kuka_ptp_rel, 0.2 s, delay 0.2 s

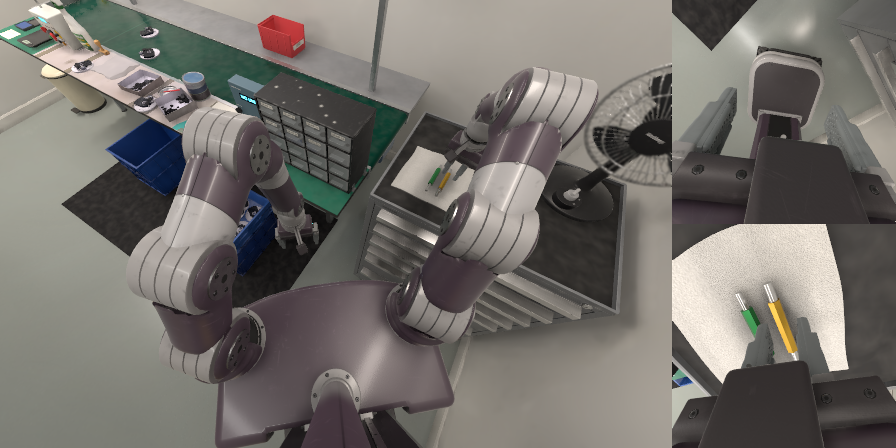R joints 34 27 19 84 2 46 16, 442 -435 346, 6 -1 -100, -77 -63 -4, 28. L joints -25 28 30 111 0 11 25, 345 56 208, 0 0 -100, 0 -100 0, 94. Torso joints 737. Base. Camera 6 -11 930, 47 -7 -88, -15 -99 0

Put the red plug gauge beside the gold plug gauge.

R: PTP_REL {A1 2.12, A2 4.15, A3 -1.64, A4 -5.28, A5 1.53, A6 -1.02, A7 9.35}
R: GRIP(38.7)
L: PTP_REL {A1 0.04, A2 -0.07, A3 0.04, A4 0.09, A5 0.06, A6 -0.10, A7 -0.10}
